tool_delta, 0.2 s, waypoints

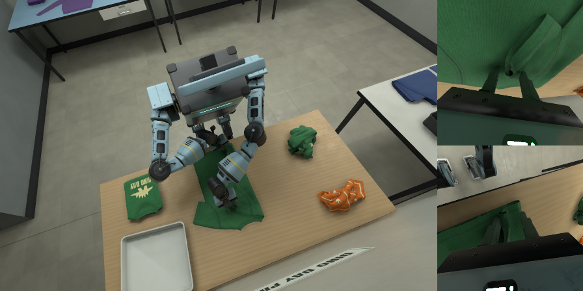R -30 1096 605, 47 87 17, 82 -50 29, 42. L -3 1101 239, 37 89 -27, 89 -26 37, 42. Base. Camera 1131, -6 87 49, 100 7 0

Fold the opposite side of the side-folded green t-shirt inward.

R500496496504500500500 L500495497504501500500 B500500500
